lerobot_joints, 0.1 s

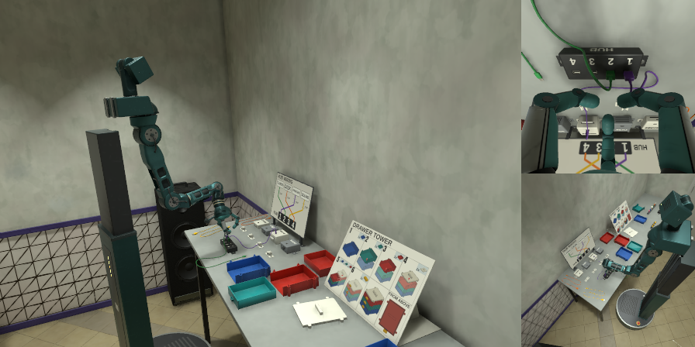R joints -1 6 92 -33 -107 -45, 442 -66 89, 33 -9 -94, 68 72 17, 29, tips 0 -23 137, 20 12 137, -19 11 136. Torso joints 821. Base. Camera -498 -1641 825, 58 78 -23, 79 -61 -6
{"j1.pos": -0.9, "j2.pos": 5.8, "j3.pos": 91.5, "j4.pos": -33.3, "j5.pos": -107.0, "j6.pos": -45.4, "grip.pos": 20, "thumb_x.pos": 0.0, "thumb_y.pos": -22.8, "thumb_z.pos": 136.7, "index_x.pos": 20.1, "index_y.pos": 11.6, "index_z.pos": 136.7, "middle_x.pos": -19.2, "middle_y.pos": 11.1, "middle_z.pos": 136.4, "t1.pos": 821.1, "forward.pos": 0.0, "left.pos": 0.0, "turn_left.pos": 0.0}

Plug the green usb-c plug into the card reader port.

{"j1.pos": 5.6, "j2.pos": 6.1, "j3.pos": 95.3, "j4.pos": -34.7, "j5.pos": -107.8, "j6.pos": -54.0, "grip.pos": 13, "thumb_x.pos": 0.0, "thumb_y.pos": -17.8, "thumb_z.pos": 133.7, "index_x.pos": 13.2, "index_y.pos": 7.6, "index_z.pos": 132.7, "middle_x.pos": -12.2, "middle_y.pos": 7.1, "middle_z.pos": 132.4, "t1.pos": 821.1, "forward.pos": 0.0, "left.pos": 0.0, "turn_left.pos": 0.0}
